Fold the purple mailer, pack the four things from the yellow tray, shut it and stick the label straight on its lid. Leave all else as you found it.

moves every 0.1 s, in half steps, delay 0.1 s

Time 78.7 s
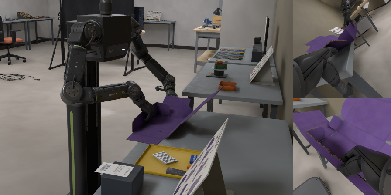C515 R503643694486587547598520492000t513533603i517544605m502543605r489540601l477542592e417601645 L538653767503591459493541591081t513530590i517391591m504390591r489390588l474395570e489579840

L508430448487520499500t500492506i500512508m500512508r500512508l501511509e537486500
L493436442479516500500t500495503i500512507m500512507r500512507l500511508e519500495
L484440438477516501500t500497502i500515505m500512505r500512505l500510507
L480444432478514502500t500495502i500513503m500512503r500512503l500510506
L480450429483514502500t500494503i500510501m500511501r500511501
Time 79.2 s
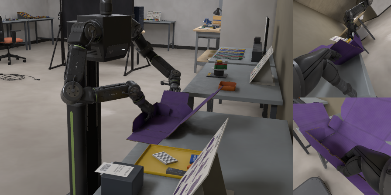C515 R503643694486587547598520492000t513533603i517544605m502543605r489539601l477542592e417601645 L540639756497587451505549587081t513518599i517411604m504409604r490409601l476412585e497576839

Rt504533480r501498499 L477460426486514501500t500492504i500505500m500512500r500512500
L476468423488514500500t500491504i500505500m500505500r500505500l500502501
L477478430491512500500t500489503i500504500m500504500r500505500l500504502
L479484438494510499500t500490501l500505502
L482490449496508498500t500490500e521514479
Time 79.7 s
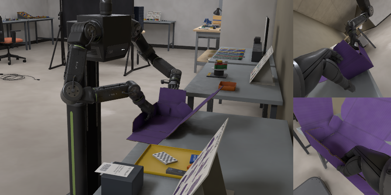C515 R503643694486587547598520492000t513533603i517544605m502543605r490540601l477542592e417601645 L536630740491582443513558581070t513507604i517424605m504424605r490422602l476419589e500581835

L483492452500508496500t500497500
L484494455503506495500t500496500
L483496456505506496500t500496500i500501500m500501500
L482500458507504495500t500490500i500502500m500503499
L484504459507504495500t500499500i501493500m500499500l501501501
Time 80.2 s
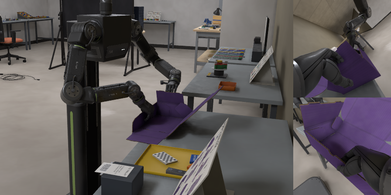C515 R503643694486587547598520492000t513533603i517544605m502543605r490540601l477542592e417601645 L533629730490582444519557580056t513497605i517431605m504425605r490424602l476424591e505584830

L485510464510504494500i501490500
L489514471510506494500i502487500m500498500
L491518479513506493500i501490500l500499500
L493520484513506493500
L495522488511504492500
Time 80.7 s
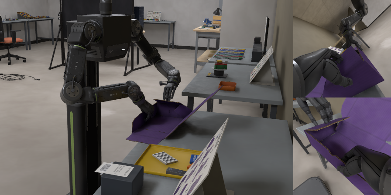C515 R503643694486587547598520492000t513533603i517545605m502543605r490540601l477542592e417601645 L530631723491586450524551583059t513496605i518423605m504425605r490424602l477424591e509585826

Rt503533480i499479488m502490494r500499500 L496520491i500502500
L497516494504502497500i500505500m500499501
hold
Lm499498502
Rr501498499 L498504499503500499500
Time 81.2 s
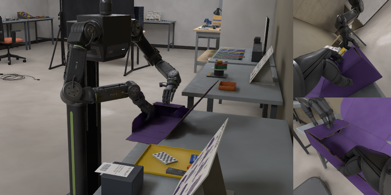C515 R503643694486587547598520492000t513533603i517545605m501542604r490540602l477542592e417601645 L530634722492588454527546584058t513496605i518424605m504426604r490424602l477423591e511586824

Li499502500
Lm500498502
hold
Rt501518492i499489495m502495497r500499499 Li500502500m500498502
Rt500501500i500499500m500499500r499500500
Rt500499500i500501500m500501500r500501500l500501500
Rt500499500i501502500m499502500r500502500l500502500 L496506498
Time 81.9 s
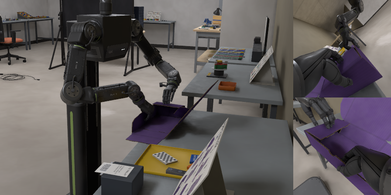C515 R503643694486587547598520492000t512532604i517545605m502543605r490540601l477542592e417601645 L530634722493588454528546584058t513496605i517425605m503425605r490424602l477423591e511586824

Rt500499499i500502499m500502499r500503500l500503500
Rt500498500i500502500m499503500r500503500l500504500
Rt500491500i500509500m499510500r499514502l500511500
Rt500486501i500514501m500514501r499515501l500517500 Li500500501m500501501
Rm502510500r499517501
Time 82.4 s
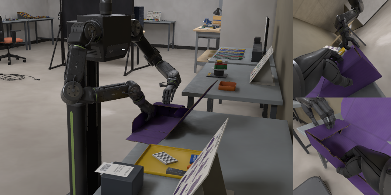C515 R503643694485587547597521492008t512528604i517550605m501548605r489545602l477547592e417601645 L530634722493588454528546584059t513496605i517426605m503423606r490424602l477423591e511586824

Rm502509500r500510500 Lm500502500
Rm502505500r501506499l500506500
Rr501502499 Li501500500m500503500
Lm500503500
Li501501499m500504499
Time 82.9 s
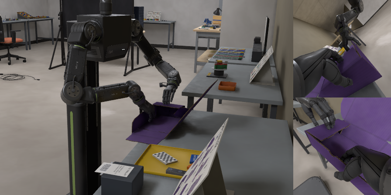C515 R503643694485587547597521492033t512516604i517562606m503562605r490562602l476564592e417601645 L530634722493589454528546584059t513496605i517425606m503423606r490424602l477423591e511586824

hold
R498498499 Lm500504499
R496482495
R493454487 Lm500505500
R498430467502502501500
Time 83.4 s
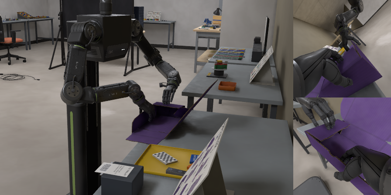C515 R503642694485587547597521492033t512516604i517562606m503562605r490562602l476565592e417601645 L530634722493589454528546584059t513496605i518425605m503424605r490424602l477423591e511586824

R505418441505506503500
R523432417509510505500 Li500501501
R541458397511514509500 Lm500506500
R555484384515518510500
R562498379517522511500
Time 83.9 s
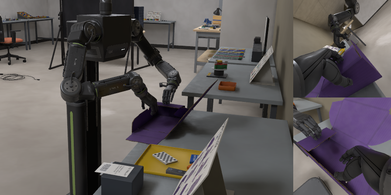C515 R507629679485584552596525487033t512516604i517562606m503562605r490562602l476565592e418595636 L530634722493589454528546584058t513496605i518425606m503424605r490424602l477423591e511586824

R563502377515522510500 Lm501505500
R563502377514522512500
R563502377514522512500
R563502377515522510500
R562504379515522510500
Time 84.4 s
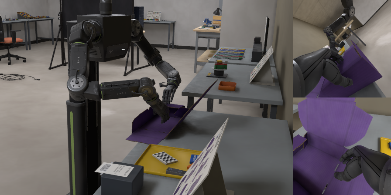C515 R520629653487576564590536476033t512516604i517562606m503562605r490562602l476565592e428591632 L530634722493589454528546584058t513496605i518425606m503425605r490424602l477423591e511586824

R562506379513522509500e579466484 Lm500506500
R558520407510520510500e579466489
R552546456507516508500e570484506
R537564507504512505500e549506523 Li500500499m501506499
R518564542e520522529
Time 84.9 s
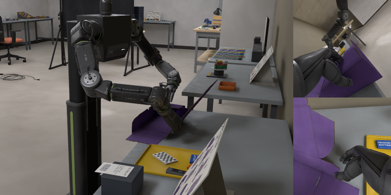C515 R533634635491568573584545469033t512516604i517562606m503562605r490562602l476565592e444586630 L530634721493589454528546584058t513496605i518426606m503425605r490424602l477423591e511586824

R503548548
R495526534
R496510516
R497502505
Li500500501
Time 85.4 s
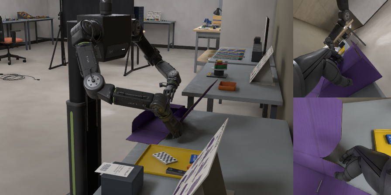C515 R535641641492568573583545467033t512516604i517562606m503562605r490562602l476565592e446589634 L530634722493589454528546584058t513496605i518425605m504425605r490424602l477423591e511586824

Lm500505501
hold
hold
hold
R499498502
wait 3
R495502502t500503500i500496499m500498500r500498500l500498500
R494504503499500502500t500506500i500494499m500495500r500495500l500496500 Lm500505500
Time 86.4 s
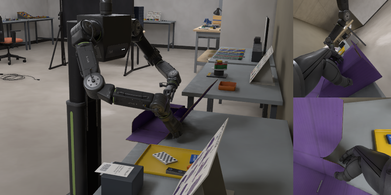C515 R535641641492568573583545467033t512516604i517562606m503562605r490562602l476565592e446589634 L530634722493589454528546584058t513496605i518425606m503425605r490424602l477423591e511586824

R493506505i500494500
R493506505t500505500m500495500r500496500l501495500
R493506505t500504500i500496500m500495500r500496500l501495500
R493504505t500504500i500495500m500495500r500496500l500495500 Li499500499
R495502504t500504500i500495500m500495500r500496500l500495500
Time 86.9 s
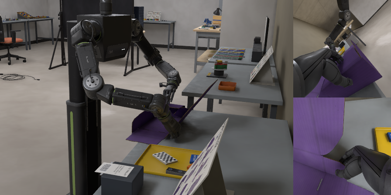C515 R533643642492568572583545466018t512523604i517554605m503555605r490556602l477558592e445590634 L530634722493589454528546584058t513496605i518425606m503425605r490424602l477423591e511586824

Rt500504500i500495500m500495500r500496500l500495500
Rt500504500i500495500m500495500r500496500l500494500 Lm500504500
R497500501t500504500i500495500m500495500r500496500l500494500 Li501500501
Rt500504500i500495500m500495500r500495500l500494500
R497500501t500504500i500494500m500495500r500495500l500494500
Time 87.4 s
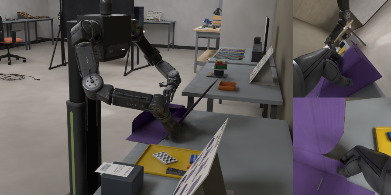C515 R533643643492568572583545467005t513529604i517547606m503547605r490550602l477549592e444590634 L530634722493589454528546584058t513496605i517425605m503425605r490424602l477423591e511586824

R494496503495500488500t500505500m500495500r500495500
R488494505490500476500t500502500i500498499m500499500r500495500l500497499
R482492508486500467500t502515494i500491496m501497498r500493500l500495499
R479490509485500464500t504528485i499483492m501494496r500494500
R478492511486500463500t505536476i498476487m501490494
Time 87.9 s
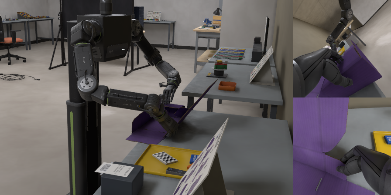C515 R531643643501573568588533464000t514533604i518545606m504543605r489541602l476542591e439592634 L530634722493589454528546584058t513496605i518425606m503425605r490424602l477423591e511586824

R478492511486500463500t504533478i497475486
R477494508485500462500i498473485m500490494r501494497 Li500500499
R479494509485500462500t503531480i498472485
R476498510485500462500
R478498511486500463500 Lm500502500
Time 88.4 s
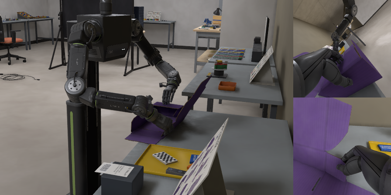C515 R528641644521577560592504462000t516535603i518546606m507542604r489536601l476540591e425595635 L530635722493589454528546585057t513496605i518425605m503427605r490424602l477423591e511586824

R478502511486500463500 Li500500501
R481502510488500464500
R485502506489500474500t501533479r501499500 Lm500501500
R491502504
hold
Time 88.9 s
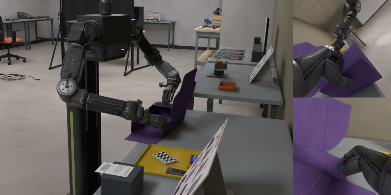C515 R525641646540575553590478463000t516535603i518545606m507542604r490536601l476540591e415597639 L530635722493589455528546585058t513496605i518425606m503426605r490424602l477423591e511586824

Lm500501501
Rt500532480r501498498
Lm500500501
hold
Rr500499499
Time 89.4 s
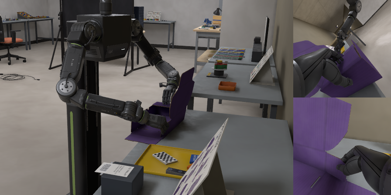C515 R525641646541575552590477463000t516535603i518545606m507542604r491537601l476540591e414597639 L530635722493589454528546585058t513496605i518425606m503426606r490424602l477423591e511586824

hold
R496502503500500496500
R493502505496500486500
R487504507491500479500 Lm500499500
R484504507488500475500
R487504507491500479500t499532479m498490494
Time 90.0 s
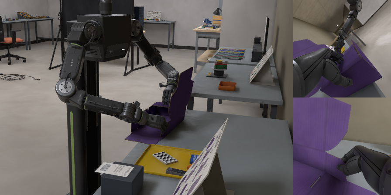C515 R524641646545573551588470464000t516535603i518545606m507542604r490537601l476540591e412598640 L530635722493589455528546585058t513496605i518425606m503426606r490424602l477423591e511586824

R491504504
R496504503497500494500
Rt499532480i497472484m501494497
Rm502496498
R497502501 Li500501500
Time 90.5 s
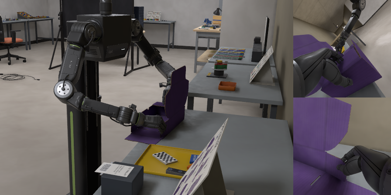C515 R523641647553571547585460465000t515535603i518546606m502541604r490538601l476540591e410601646 L530635722493589455528546585059t513496605i518425606m503425605r490424602l477423591e511586824

L496502498503500499500t500499500m500503500r500503500l500503501
Rm501493496 L493510492511504492500t500496500i500504500m500505500r500505500l500505501
L489518483520506484500r500505500l500505500
L491524484526508478500i500504500m500505500r500505500l500503500
L495524488524506477500t500497500i500498500m501500500r500505500l499500499
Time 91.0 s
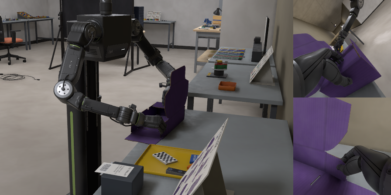C515 R523641647553571547585460465000t515535603i518546606m502541604r490538601l476540591e410601646 L529636721495591459530541586053t513493605i518427606m503428605r490429602l478429593e512586823

Rt498531481m502494497 L498524495522506478500t500492500i500502500m500501500r500503500l499500498
R499502502 L497522496520506477500
L499520497520506477500i500505500m500502500
L499516497520506477500t501493500i500505500m500503500r500501500l499500499
Rt497531481m500493496 L499516497520506477500m500503500r500502500l500501500
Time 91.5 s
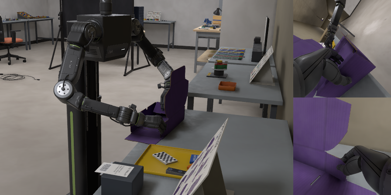C515 R523641647553571547585460465000t515535603i518546606m504542604r490538601l476540591e410601646 L529641720509596474539520590049t513491605i518429605m503429605r490433602l477432592e516586820

L501514498518508476500t500493499i500504500m500503500r500503500l500502500
L501512498518508476500t500491499i500505500m500503500r500503500l500503500
L500510500516508475500t500490499i500506500m500503500r500503500l500503500
L500506500512506482500t500489498i500507499m500504499r500503500l500503500
Lt500487498i500507499m500504499r500503500l500503500
